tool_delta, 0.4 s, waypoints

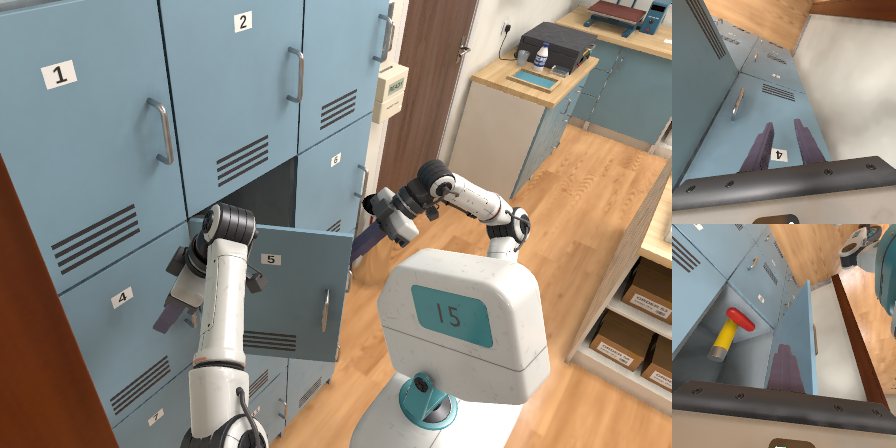R 89 746 778, -63 76 -17, 26 0 -97, 0. L -235 704 564, -47 88 6, -12 0 -99, 38. Camera 1976, 6 64 77, 100 -9 0

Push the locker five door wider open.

R467509524494501493500 L500500500500500500500
